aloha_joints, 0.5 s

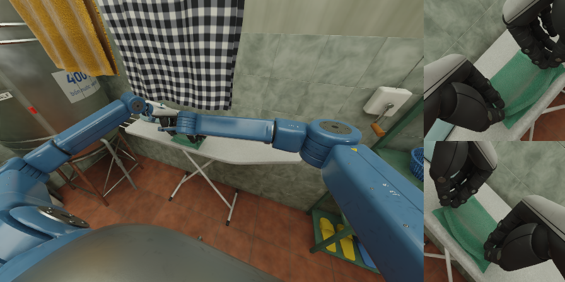R joints 85 -8 -94 89 -143 79 -95, 664 357 945, 18 6 -98, 93 31 19, 0, tips 21 57 177, 30 72 178, 5 71 179, -18 70 173, -39 73 155. L joints 12 69 -4 111 72 -62 3, 680 502 943, 9 -4 -100, -94 33 -9, 0, tips 21 -55 177, 30 -74 179, 5 -74 178, -18 -70 173, -39 -72 155. Torso joints 338. Camera 136 37 1460, 70 28 -66, 37 -93 0
[0.214, 1.212, -0.078, 1.933, 1.255, -1.083, 0.045, 0.00, 0.021, -0.055, 0.177, 0.030, -0.074, 0.179, 0.005, -0.074, 0.178, -0.018, -0.070, 0.173, -0.039, -0.072, 0.155, 1.485, -0.142, -1.640, 1.553, -2.490, 1.385, -1.653, 0.00, 0.021, 0.057, 0.177, 0.030, 0.072, 0.178, 0.005, 0.071, 0.179, -0.018, 0.070, 0.173, -0.039, 0.073, 0.155, 0.338]

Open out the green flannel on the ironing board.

[0.360, 1.159, -0.116, 1.872, 1.265, -1.134, 0.107, 0.00, 0.022, -0.059, 0.176, 0.029, -0.070, 0.177, 0.005, -0.073, 0.177, -0.018, -0.071, 0.173, -0.039, -0.073, 0.155, 1.498, -0.113, -1.565, 1.518, -2.467, 1.367, -1.648, 0.00, 0.022, 0.061, 0.176, 0.030, 0.070, 0.177, 0.006, 0.069, 0.177, -0.018, 0.071, 0.173, -0.039, 0.073, 0.155, 0.338]
